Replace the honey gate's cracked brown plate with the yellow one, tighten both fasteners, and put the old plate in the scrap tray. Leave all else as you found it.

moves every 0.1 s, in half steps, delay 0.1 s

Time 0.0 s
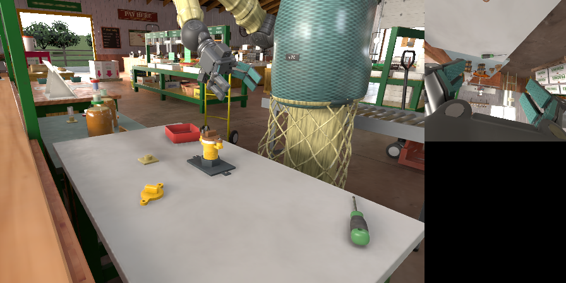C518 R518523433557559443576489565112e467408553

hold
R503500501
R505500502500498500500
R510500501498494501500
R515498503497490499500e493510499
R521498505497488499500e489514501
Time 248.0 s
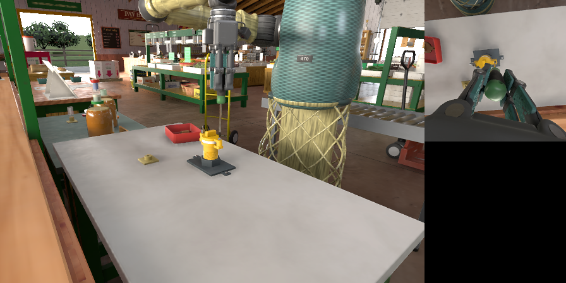C518 R505519434500600499535500406028e442460537

R500500500500398500500e498510501
R501498502500398500500
R501504502500424500500e498510501
R500514500500466500500
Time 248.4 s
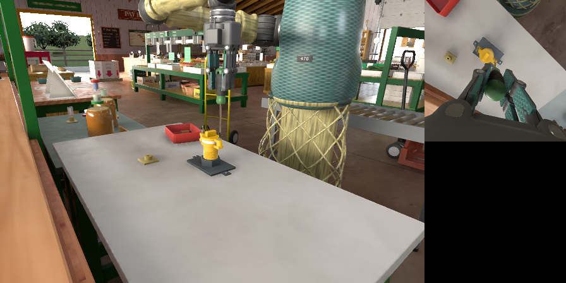C518 R505519434500600500590500456028e442462538

R500516500500500500500
R501510502500518500500
R502510499500518500500
hold
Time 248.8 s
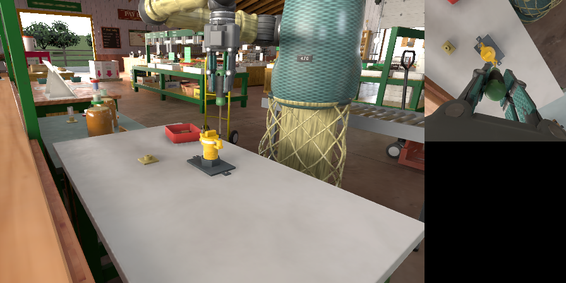C518 R504521434500600499593500464028e442463538

R500510500502504499500
hold
hold
R502510499500528500500e501508497
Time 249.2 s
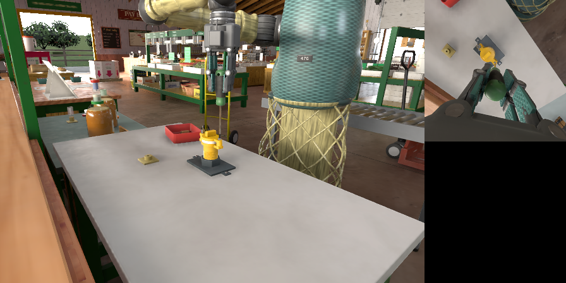C518 R504521434500600499592500461028e442462538

R502510499502570499500e501504497
R501510497502596499500e500498500
R500508500502604499500e500498500
R502508499500606500500e503496496
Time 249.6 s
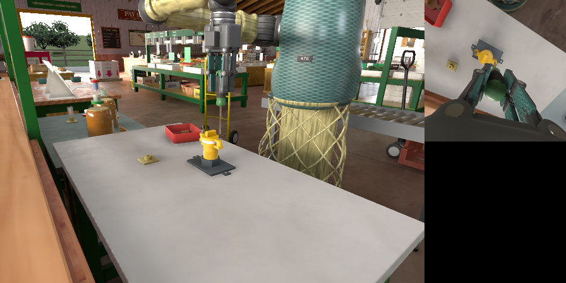C518 R505521434500600500567500426028e442462537

R502508499502608499500e503494496
R499508498502608499500e503494496
R499508498502606499500e503494496
R500508500502606499500e502492499
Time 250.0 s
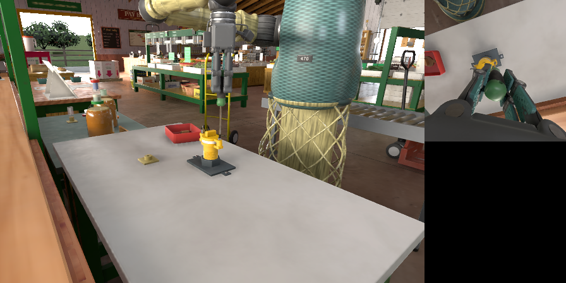C518 R505521434500600500496500400028e442461537

R500508500500606500500e502494499
R500508500500606500500e502492499
R499508498502606499500e503494496
R499508498502606499500e503494496
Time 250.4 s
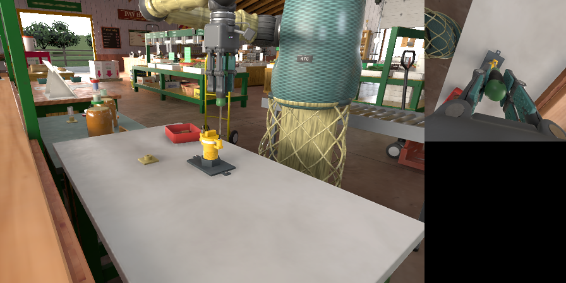C518 R504521434500600499427499432028e443459537

R500508500500608500500e502492499
R501508502500606500500e501490502
R500508500500606500500e499496503
R500508500502606499500e502494499
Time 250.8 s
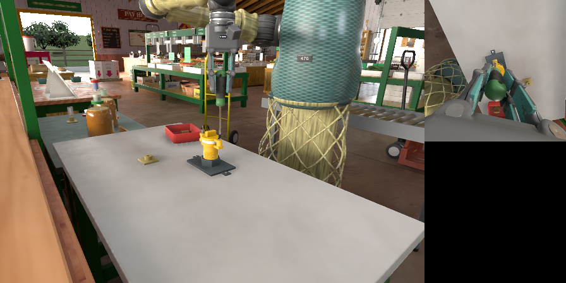C518 R504521434500600499400500503028e443457538

R500508500502606499500e502490499
R501508502500606500500e501490502
R501508502500606500500e501492502
R500508500502606499500e501490502
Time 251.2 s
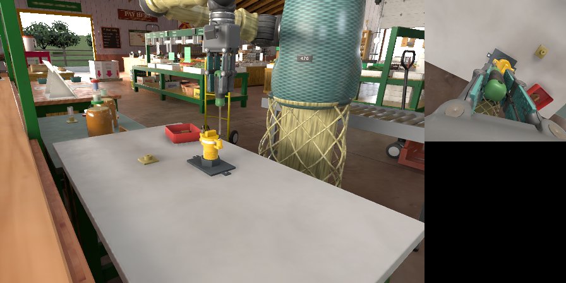C518 R504521434500600499431500572028e443454538

R500508500502606499500e502490499
R501508502500606500500e501490502
R501508502500606500500e501492502
R501508502502606499500e504490498
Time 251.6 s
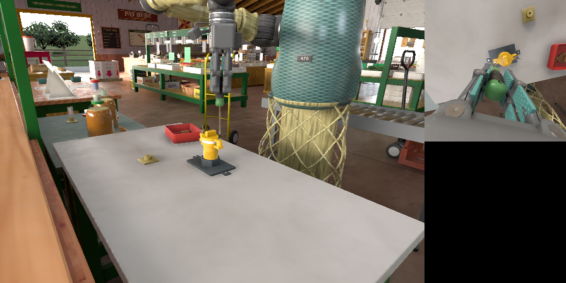C518 R504521434500600499501501600028e444452538

R502508499502588499500e502492499
R502508499500546500500e503496496
hold
hold
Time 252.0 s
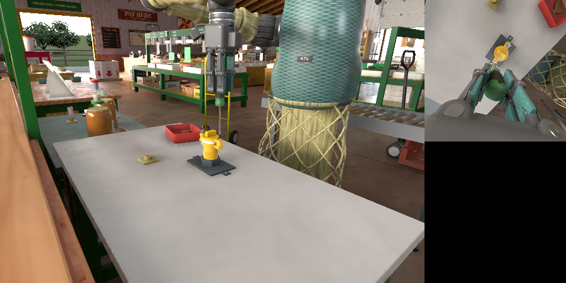C518 R504521434500600500556500583028e444450538

R500498500
R500490500500494500500
R500488500500460500500e500500500
R502492499501422502500e499508498
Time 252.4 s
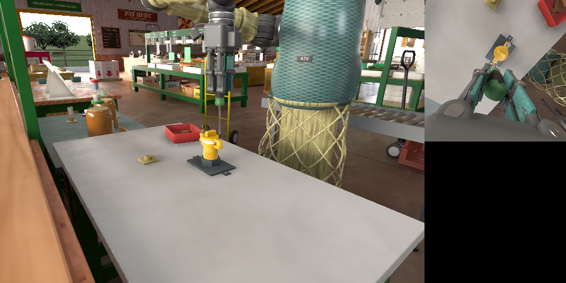C518 R504520434500600500555500584028e444449538

R502498499501402502500e498514496
R501500497500398500500
R499500498500400500500e497514499
R502500499498400501500
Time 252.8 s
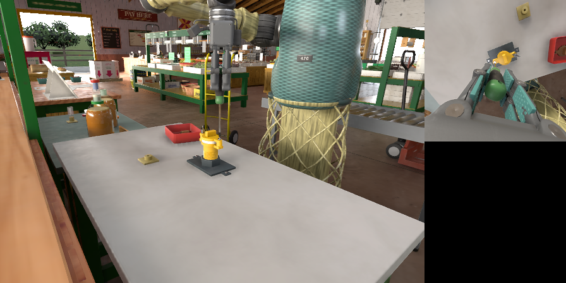C518 R504520434500600500492500600028e444451538

R502500499498398501500e496514502
R502498499501398502500
R502500499501398502500e500512496
R504498498500400500500e497516499
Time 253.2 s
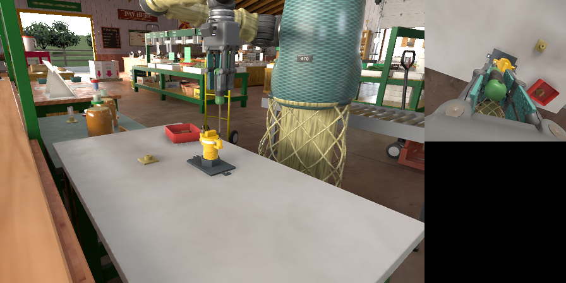C518 R504520434500600500426500567028e443454538

R502500499500400500500
R500500500500398500500e499510498
R503498501500398500500e496514502
R503500501498398501500e499514498
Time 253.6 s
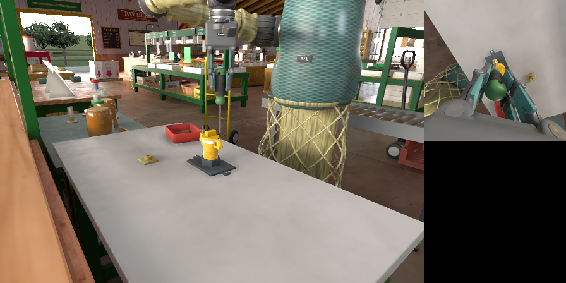C518 R504520434500600500400500498028e443456537

R502500499498398501500
R503500501501400502500e499510498
R503498501501398502500
R503500501500400500500e499512498
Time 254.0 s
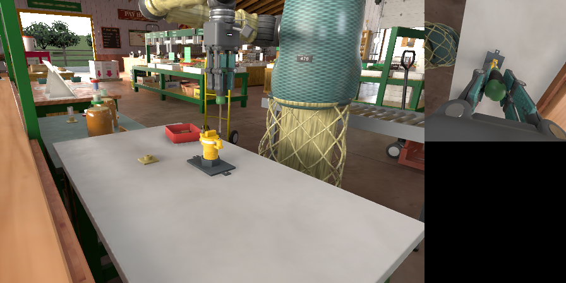C518 R504520434500600500429500429028e443459537

R503498501500400500500
R501500502498398501500e498510501
R501498502498398501500e498512501
R501500502500400500500e498512501
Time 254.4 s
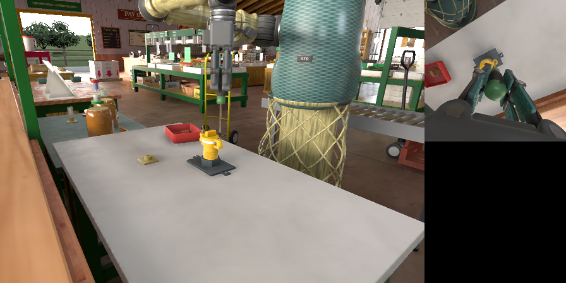C518 R505520434500600500497500400028e442460537

R501498502500400500500e501508497
R501498502500398500500e498510501
R501498502500398500500
R500500500500400500500e498508501
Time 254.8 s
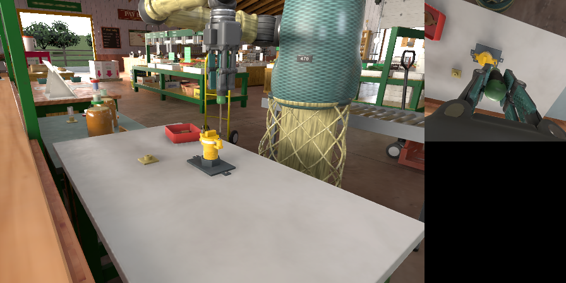C518 R505519434500600500567500426028e442463537

R500506500498426501500
R500516500498466501500
R500514500500498500500
R500510500500518500500
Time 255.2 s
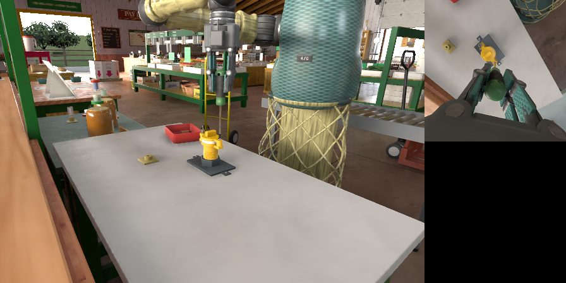C518 R504521434500600499595500469028e442464538

R502510499500518500500
R500510500502510499500
Re501510497
hold
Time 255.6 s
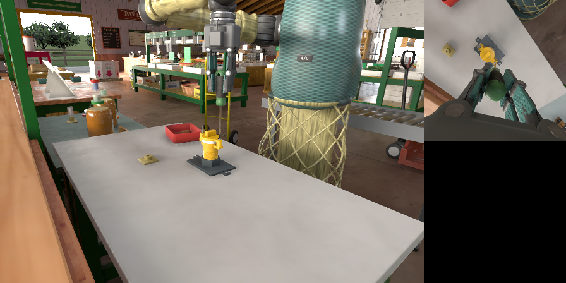C518 R504521434500600499592500461028e442463538

hold
R503510501500528500500
R502510499502570499500e501502497
R502510499502596499500e501502497
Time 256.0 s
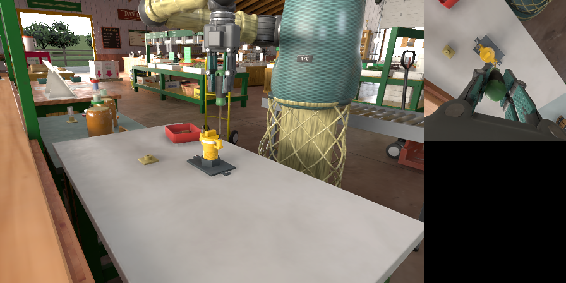C518 R505521434500600499589500454028e442463538

R502508499502604499500e500498500
R502508499500606500500e503496496
R500508500502608499500e503496496
R499508498502608499500e503494496
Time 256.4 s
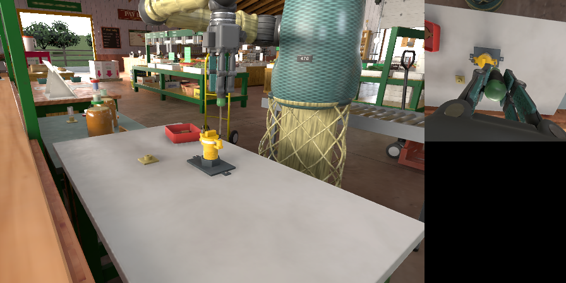C518 R505521434500600499535499406028e442463537

R500508500502606499500e503494496
R500508500502606499500e502492499
R500508500502608499500e502492499
R499508498502608499500e500498500
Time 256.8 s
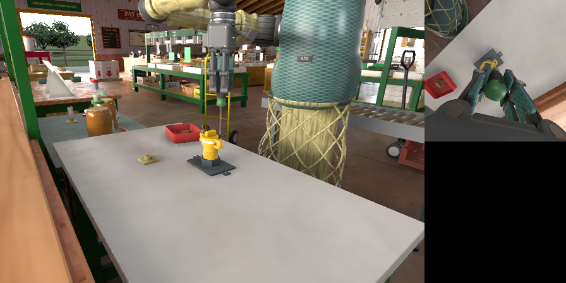C518 R504521434500600499460499409028e442461537

R500508500502608499500e500498500
R500508500502608499500e499494503
R500508500500610500500e502492499
R500508500502608499500e502492499
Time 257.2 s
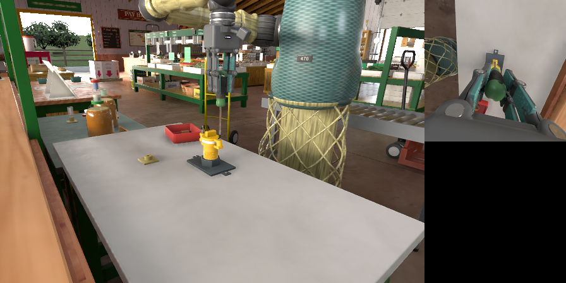C518 R504521434500600499407500462028e443459537

R500508500502584499500e500498500
R500508500502558499500
R500500500500494500500
hold
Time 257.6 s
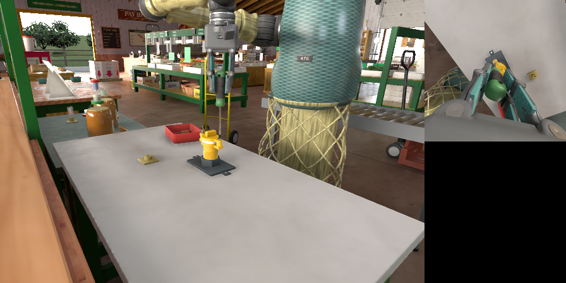C518 R504521434500600500402500519027e443458537

hold
hold
hold
R502490499e500502500
